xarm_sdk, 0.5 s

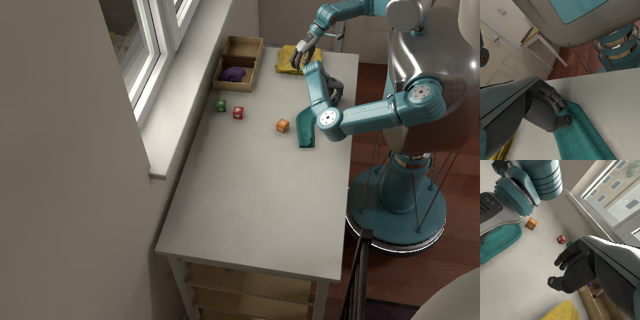R 465 -224 114, 14 11 -98, 76 63 18, 26, tips 15 26 124, 21 67 125, 4 68 126. L 336 -118 16, 3 2 -100, 78 63 4, 18, tips 16 -29 124, 21 -62 126, 4 -61 125. Base. Camera 496 1369 1423, 10 -63 -77, -99 -9 -6
right.set_servo_cartesian([464.9, -223.7, 113.9, 169.8, 0.1, 129.6])
right.set_gripper_position(232)
right.move_thumb(15.2, 26.1, 124.2)
right.move_index(20.7, 66.8, 125.3)
right.move_middle(4.1, 67.8, 125.6)
left.set_servo_cartesian([336.4, -118.2, 15.7, 177.8, 0.2, 128.7])
left.set_gripper_position(156)
left.move_thumb(15.6, -28.8, 124.0)
left.move_index(21.2, -62.0, 125.7)
left.move_middle(4.0, -60.9, 125.2)
base.move(0.0, 0.0, 0.0)

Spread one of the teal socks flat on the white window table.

right.set_servo_cartesian([465.3, -223.8, 113.6, 169.8, 0.0, 129.6])
right.set_gripper_position(234)
right.move_thumb(15.1, 26.0, 124.4)
right.move_index(20.7, 66.9, 125.2)
right.move_middle(4.2, 67.4, 125.7)
left.set_servo_cartesian([342.5, -113.2, 12.2, 177.8, 0.1, 128.7])
left.set_gripper_position(16)
left.move_thumb(15.2, -35.2, 124.4)
left.move_index(21.3, -49.9, 125.4)
left.move_middle(4.0, -51.4, 125.3)
base.move(0.0, 0.1, 0.0)
